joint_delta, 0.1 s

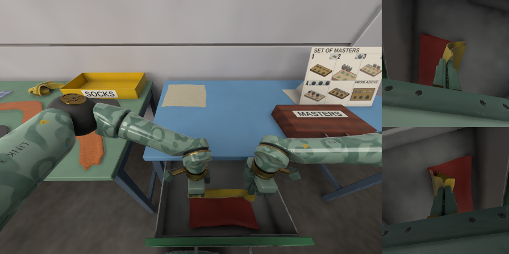R joints 99 54 -114 128 -125 85 -40, 359 -219 750, -16 1 -99, -99 0 16, 3. L joints 101 7 -113 106 -113 78 -13, 357 -18 747, -16 -2 -99, 99 1 -16, 2. Torso joints 213. Base. Head 0 46. Camera 203 0 1247, 70 0 -72, 0 -100 0

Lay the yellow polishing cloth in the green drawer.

R495498499500500499502503 L496498497501495497506498 B500500500 E499500
